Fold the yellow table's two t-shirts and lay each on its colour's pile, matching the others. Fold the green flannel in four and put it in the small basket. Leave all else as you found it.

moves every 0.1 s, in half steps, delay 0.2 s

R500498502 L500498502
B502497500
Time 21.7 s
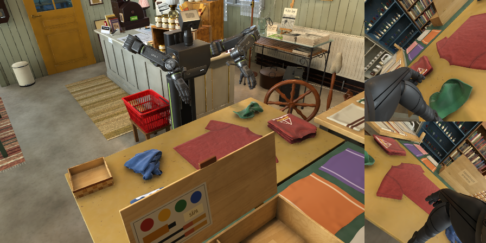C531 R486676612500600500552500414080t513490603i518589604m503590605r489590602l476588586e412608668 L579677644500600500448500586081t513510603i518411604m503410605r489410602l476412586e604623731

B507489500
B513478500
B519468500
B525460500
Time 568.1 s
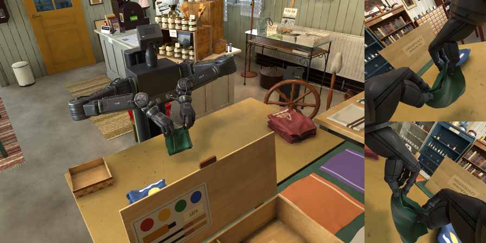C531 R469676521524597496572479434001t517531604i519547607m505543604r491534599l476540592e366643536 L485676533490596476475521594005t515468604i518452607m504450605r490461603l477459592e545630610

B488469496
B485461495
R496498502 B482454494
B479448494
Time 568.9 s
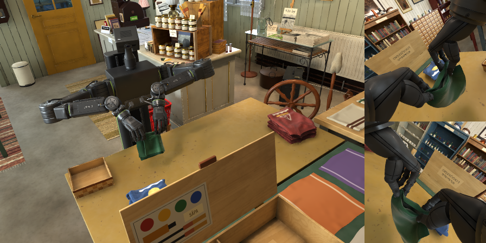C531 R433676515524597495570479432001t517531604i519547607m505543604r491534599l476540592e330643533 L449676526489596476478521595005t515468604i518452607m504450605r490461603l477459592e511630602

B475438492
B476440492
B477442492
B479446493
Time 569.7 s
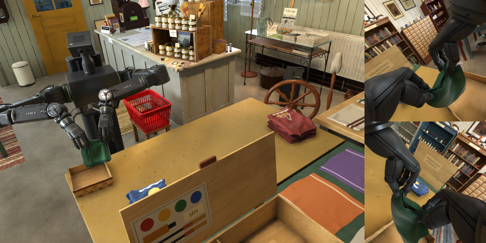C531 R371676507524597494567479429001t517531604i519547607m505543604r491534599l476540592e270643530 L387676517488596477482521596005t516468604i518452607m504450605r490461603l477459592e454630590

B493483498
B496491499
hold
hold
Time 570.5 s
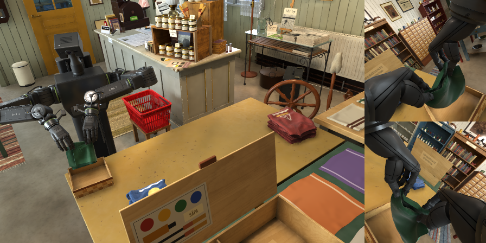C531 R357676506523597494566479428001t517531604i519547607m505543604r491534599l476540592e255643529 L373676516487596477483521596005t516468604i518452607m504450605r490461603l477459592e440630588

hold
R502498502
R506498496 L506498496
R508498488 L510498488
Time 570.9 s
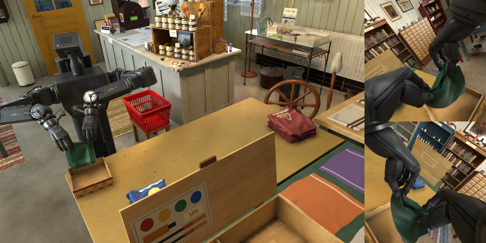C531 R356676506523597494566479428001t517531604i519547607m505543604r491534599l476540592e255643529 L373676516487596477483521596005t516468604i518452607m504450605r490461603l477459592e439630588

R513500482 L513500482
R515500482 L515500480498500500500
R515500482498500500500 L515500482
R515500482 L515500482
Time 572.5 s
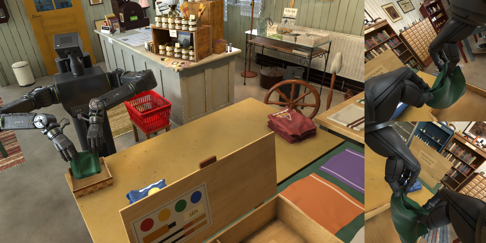C531 R366679490525596491566477429001t517531604i519547607m505543604r491534599l476540592e265645524 L382679500489596474484524596004t516468604i518452607m504450605r490461603l477459592e439634586

R508528492496500498500e508508496 L508530492496500498500
R506530496494500496500 L504530496494500498500
R502530498494500496500 L502530500494500498500
R502532500494500496500 L502530500494500498500
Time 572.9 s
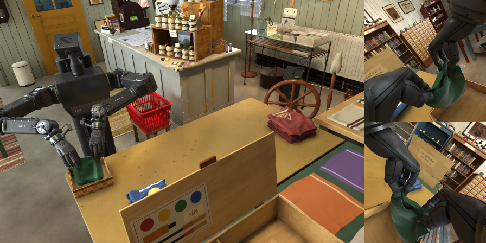C531 R368685487526596489566474429001t517531604i519547607m505543604r491534599l476540592e267647523 L385685497490596472484526595004t516468604i518452607m504450605r490461603l477459592e439638585

R500530502494502498500 L502530500494500496500
R500528504494500498500 L502528502494500496500
R500524506494500496500 L500526506494500496500
R498522508494500496500 L498522508494500498500
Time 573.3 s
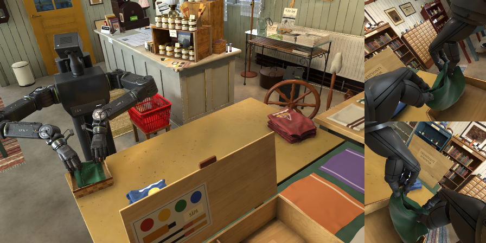C531 R369691486528595486565471430001t517531604i519547607m505543604r491534599l476540592e267650523 L385690497492595469484530594004t516468604i518452607m504450605r490461603l477459592e439642584

R496520510 L496520512494500498500
R494518512494500498500 L494518514494500498500e498508498
R493518516494500498500 L493518516494500496500e498508498
R493516516494500496500 L493516516e502512500
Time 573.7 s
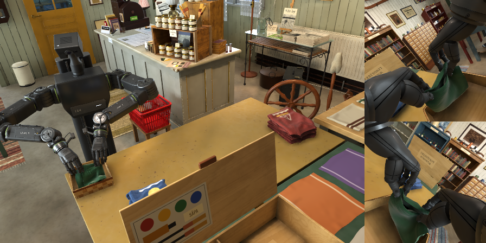C531 R368695487530594483564467431001t517531604i519547607m505543604r491534599l476540592e266654524 L384694498494594466485533593004t516468604i518452607m504450605r490461603l477459592e440645584

R496510512 L496510512e502514500
Le498506498
hold
hold
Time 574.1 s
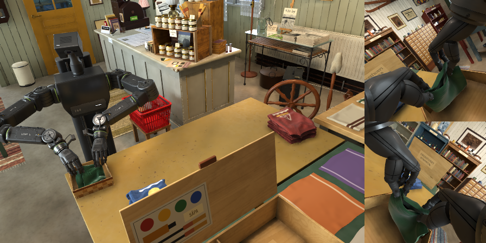C531 R367697489531593480564464432001t517531604i519547607m505543604r491534599l476540592e264656524 L383697500495593464485535592004t516468604i518452607m504450605r490461603l477459592e440647584

L500498502
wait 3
L502500502
hold
hold
L500498502
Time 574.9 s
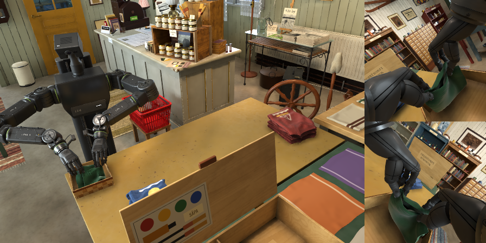C531 R367698489531593480564464432001t517531604i519547607m505543604r491534599l476540592e264657524 L384697499495593464485535592004t516468604i518452607m504450605r490461603l477459592e440647584

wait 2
R498504506 L498504506498500498500
R496508510498500500500 L496508508496500498500
R494512512496500498500 L496512512
R494512514 L494514514496500498500
R493514516496500498500 L493514516496500498500
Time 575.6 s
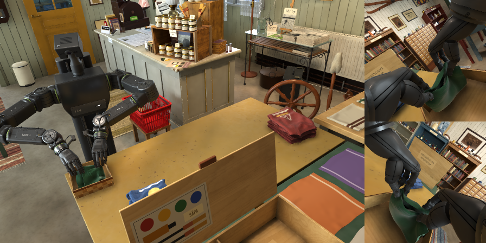C531 R367699490532593480564464432001t517531604i519547607m505543604r491534599l476540592e263657525 L383698500496593463486536592004t516468604i518452607m504450605r490461603l477459592e440648584

R493516516496500498500 L491516518496500498500
R491516518494500498500 L491516518496500498500
R491516520494500498500 L491518520494500498500
R489516520494500496500 L491518520494500496500
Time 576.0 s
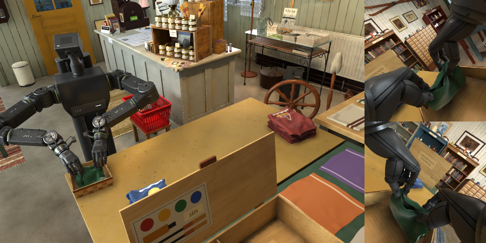C531 R366701492533592478563461433001t517531604i519548607m505544604r491534599l476540592e262660526 L382701502497592461486538591004t516468604i518452607m504450605r490461603l477459592e440650584

R489518522494500496500 L489518522494500496500
R489516522494500496500 L489516522494500496500
R489516524494500496500e490510508 L489516522494500496500e498512498
R491514522494500496500 L489514522492502496500e496512498
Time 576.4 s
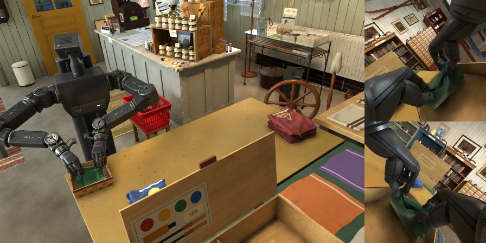C531 R364705495535590474562457434001t517532604i519548607m505544605r491534599l476540592e259663527 L380705506499591458487542590004t516467604i518451607m504450606r490461603l477459592e440654584

R491512522494498496500 L489512522
R491510520494498498500 L491512522494500498500
R491510520494500498500 L491510518494500498500
R491508518494500498500 L491508516494500496500
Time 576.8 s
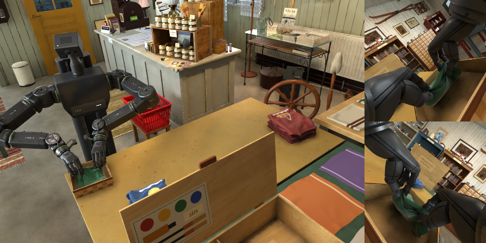C531 R362707499537589472561454436001t517532604i519548607m505544605r491534599l476540592e257665529 L378707509501589455488545588004t516467604i518451607m504450606r490461603l477459592e440656584

R493508516496500496500 L493506516494500496500
L496504512
R498500506498500498500
hold
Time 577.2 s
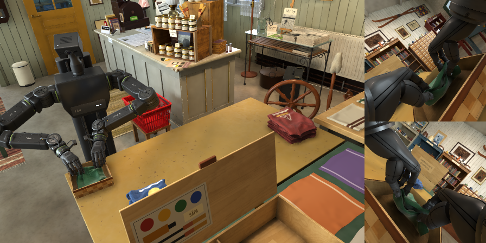C531 R361709502539587469560451437001t517532604i519548607m505544605r491534599l476540592e255667530 L377709511503587451489549587004t516467604i518451607m504450606r490461603l477459592e439658584

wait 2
Rt501535479i496473487m499492495r499503501l500502500 Lt502466479i497528487m500510495r500498500l499499500
Rt498517492i498491497m499502499r499511503l498509501 Lt499484492i499510497m500502498r500493500l498491501
Rt496493499i499508499m499513500r498525504l499518501 Lt497508499i500493499m500492499r499480500l499481501
Rt496484501i499512499m499517501r498525502l500518500 Lt497517501i499488499m500489500r499479500l501480500
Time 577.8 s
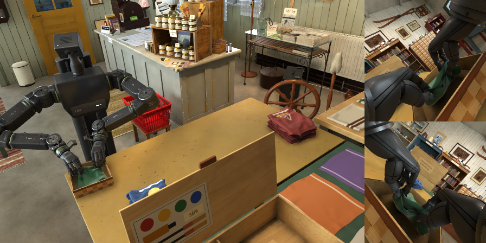C531 R360709502539586468560450438001t517532604i519548607m505544605r491535599l476541592e255667531 L377709512503587451489549587004t516467604i518451607m503450606r490461602l477459592e439659584

Rt496482501i499515498m499517501r500515500l502514499 Lt497518501i499484498m500489500r500486500l502487499
Rt498487500i499510497m500509500r501507499 Li500490498m500494500r501493500
Rt500496500i500503499m500502500l501504500 Lt500504500i500498499m500498500l501497499
Rt500501500i500499500 Lt500499500m500501500
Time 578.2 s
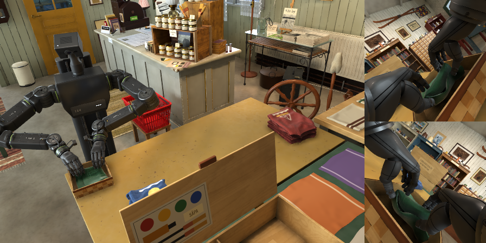C531 R360709502539586468560450438028t513519605i518560606m503561605r489561603l476560592e255667531 L377709512503587451489549586029t513481605i517439606m503439605r489440603l476438593e439659584

R500498504i500498501l500501500
L500498504
hold
L500498504
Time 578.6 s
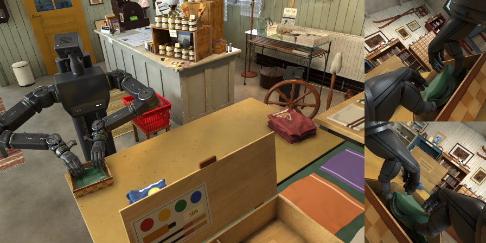C531 R360709502539586468560450438034t512516605i517563605m503563605r490563602l477564592e255667531 L377709512503587451489549586034t513484605i518437605m503438605r490437603l477435592e439659584

R500498504 L500498504
hold
hold
hold
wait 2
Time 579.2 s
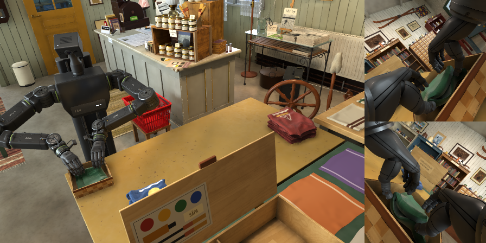C531 R360709502539586468560450438033t512516605i517562606m503563605r490563602l477564592e255667531 L377709512503587451489549586034t513484605i518437605m503438605r490437603l477435592e439659584

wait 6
R500490504 L500492504
R500482506 L498484506
R498476506 L498478506
R500476506500500502500 L498476506
R500476504 L500474504502500500500e502480500
R500474502504498504500 L502474502506500502500e502474500
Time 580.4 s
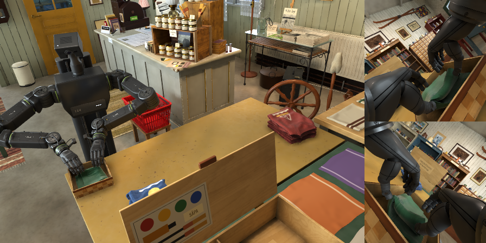C531 R360707503539586468560450438033t512516605i517562606m503563605r490563602l477564592e254666531 L376707513503587451489549586034t513484605i518437605m503438605r490437603l477435592e439658584

R500472496508496508500 L506474498512502502500e506466502
R498472492512494514500 L510472496516502505500
R499470484515494517500 L514470492520504505500
R499468480515492517500 L516468491522504505500
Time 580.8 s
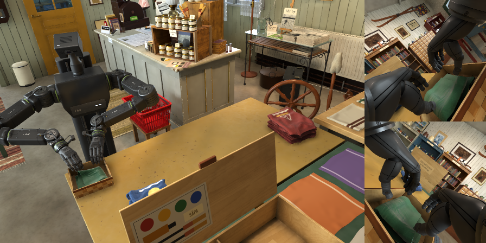C531 R360702503537588471562453437033t512516605i517562606m503563605r490563602l477564592e254663530 L376703513502589454489546588033t513484605i518437605m503438605r490437603l477435592e440654584

R499468478517492517500 L520470491522504505500
R497470476515492517500 L520472491522504505500
R497472478515492517500 L522474491520506505500
R497474480514492514500e514462492 L520476493520506505500e506480508
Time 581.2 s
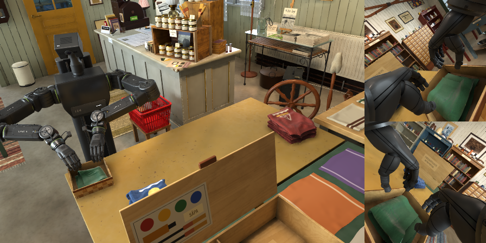C531 R359698499529594481569466436033t512516605i517562606m503563605r490563602l477564592e255656529 L379698511499594466490534594033t513484605i518437605m503438605r490437603l477435592e441647586

R497476480514492512500 L520476495518506505500e506470510
R497478480512494510500 L518478495516506505500e502466508
R497482482512494510500 L518480495514506502500
R497482482510494510500 L518482495512506502500
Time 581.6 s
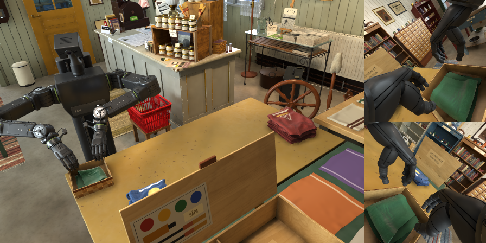C531 R358693495521597491575478437033t512516605i517562606m503563605r490563602l477564592e257649527 L383694510495597478493521597033t513484605i518437605m503438605r490437603l477435592e443642588

R497484484510494508500 L518484497512506502500
R496486486508496508500 L516486499510506502500
R496490492 L510490500506504502500
hold
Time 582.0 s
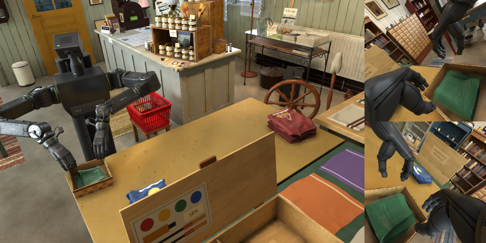C531 R357691492516599498578486439033t512516605i517562606m503563605r490563602l477564592e260646526 L385691509493599486496514599033t513484605i518437605m503438605r490437603l477435592e443637589

R500496500500500500500
R500498502 L500498502
hold
Rt500497500i500503500m500502500r500502500l500503500 L502498504t500503500i500498500m500497500r500498500l500498500
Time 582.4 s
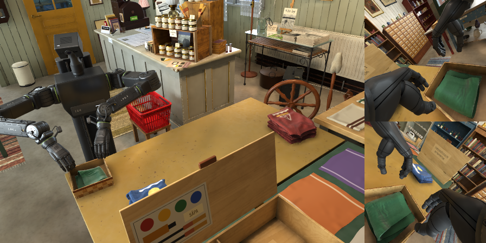C531 R357689490513599501579490440033t512516605i517562606m503563605r490563602l477564592e260646526 L387690508492599490498510599033t513484605i518437605m503438605r490437603l477435592e443637589

R496492506498502500500t500492500i500508500m500508500r500508500l500508500 L508490512500498500500t500508500i500492500m500492500r500492500l500492500
R492484508498504502500t500487500i500513500m500513500r500513500l500513499 L513482520500496498500t500513500i500487500m500487500r500487500l500488499
R490476510498506502500t500483500i500516500m500516500r500516500l500514497 L517478527t500516500i500484500m500484500r500484500l500486497
R490474512498506502500t500482499i500516499m500517500r500516500l500513495 L517476529500496496500t500518499i500484500m500483500r500486499l499487495
R490474512496506502500t500486498i500511499m500514500r500514500l500509496 L519476531500496496500t500514498i500489499m500486499r500488499l499490495
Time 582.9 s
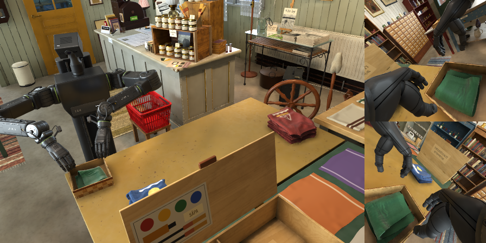C531 R356688491513599500578490439048t512509605i517570606m503570605r490571602l476573592e260645526 L388689510492599490497510599049t513491605i518430605m503430605r490429603l477427592e444636591

R488474512496508502500i500508499l500506497 L521474533500494496500i500493498l500494497
R488474514496508502500 L523474537498494496500m500496500r500494500
R485472516496508502500 L525474539498494496500r500497500e517480533
R487474518496508502500 L527474541500494496500t500501500
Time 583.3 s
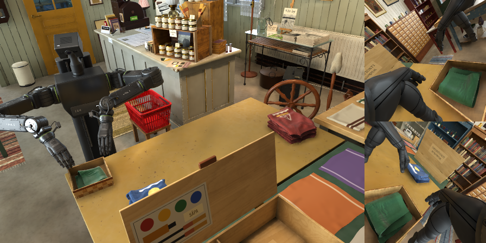C531 R354684492512599498576490436080t512492604i518587605m503588606r489589603l476586587e258644528 L391685514494599489495510599081t512508604i518414605m503413605r490414602l477416588e447633595

R487474518496508502500e494484506 L529474543500494496500
R487476520496508502500 L531476545500494496500
R487476522496508502500 L532478547500494496500
R489478524496508502500 L532478549500494496500
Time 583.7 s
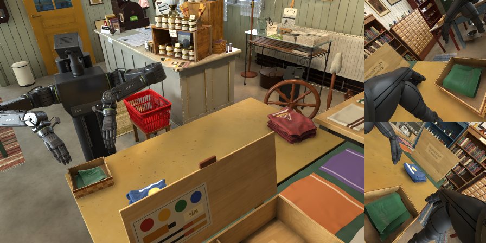C531 R351679495510599495573489432080t512490603i517588605m503589605r489591602l476588586e256642529 L396680521497599488491512599081t512511603i517415605m503410605r490410602l477412586e451630602

R489478524496508502500 L532478551500492496500
R489480524498508502500 L532480553500492496500
R489480524498508502500 L532482551498492496500
R489482524498508500500 L530484551498492498500
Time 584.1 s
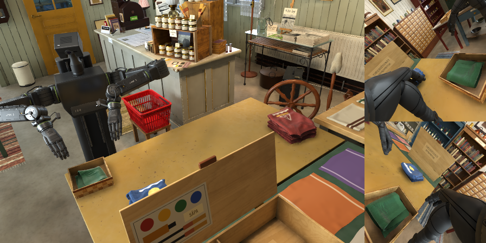C531 R349675498509599492569488429080t512490603i517588605m503589605r489591602l476588586e254640530 L402676530500599488487512598081t512511603i517414605m503410605r490410602l477412586e455629610

R491482524498508500500 L530484549500492498500
R491486526498506500500 L528484547500494498500
R491486524498506502500 L529486545500494496500e510498546
R493488524498506502500 L527488543500494498500e510498548
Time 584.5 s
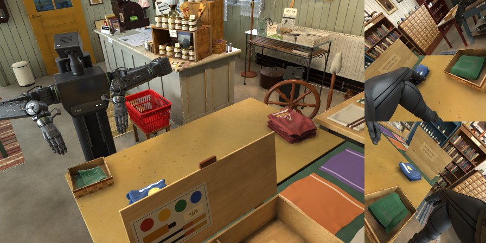C531 R347672502508599490565487426080t512490603i517588605m503589605r489591602l476588586e253639531 L408673539502599486482514597081t512511603i517414605m503410605r490410602l477412586e459629619

R493490522498506502500 L525490541500494498500
R495492522498504500500 L523492539500494498500
R495494520498504500500 L523494539
R495494520498504500500 L521494537500496498500
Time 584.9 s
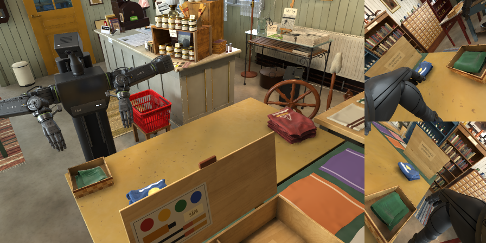C531 R346670506507599488563486423080t512490603i517588605m503589605r489591602l476588586e252638532 L413671546504599486479514597081t512511603i517414605m503410605r490410602l477412586e461629628

R495496518498504502500 L519496533500496498500
R498496514 L513498522
R500498508500502500500
hold
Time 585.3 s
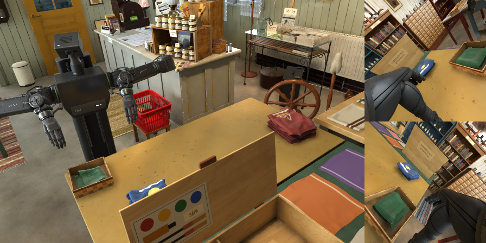C531 R345669509507599487561485422080t512490603i517588605m503589605r489591602l476588586e252637532 L417670552506599486476515596081t512511603i517414605m503410605r490410602l477412586e462631636

hold
L498498502
R498498502
hold
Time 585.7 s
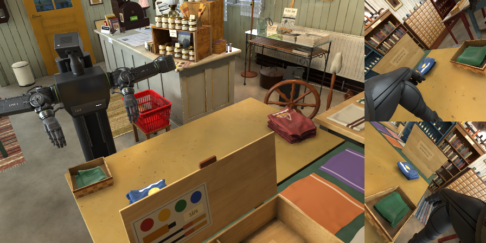C531 R345669510507599487560485421080t512490603i517588605m503589605r489591602l476588586e252637532 L418670554506599486476515596081t512511603i518414605m503410605r490410602l477412586e463631637

L498498502
hold
hold
hold
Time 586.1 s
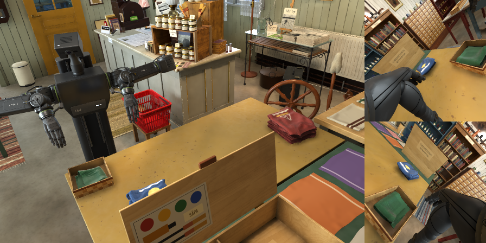C531 R345669510507599487560485421080t512490603i517588605m503589605r489591602l476588586e252637532 L418670554506599487476515596081t512511603i518413605m503410605r490410602l477412586e463631637

hold
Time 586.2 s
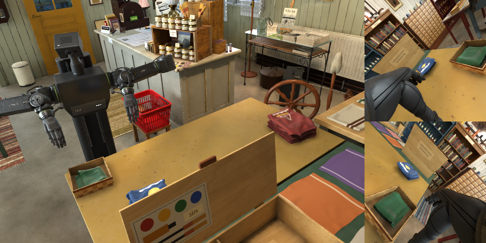C531 R345669510507599487560485421080t512490603i517588605m503589605r489591602l476588586e252637532 L418670554506599487476515596081t512511603i518413605m503410605r490410602l477412586e463631637

hold
hold
hold
hold
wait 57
done
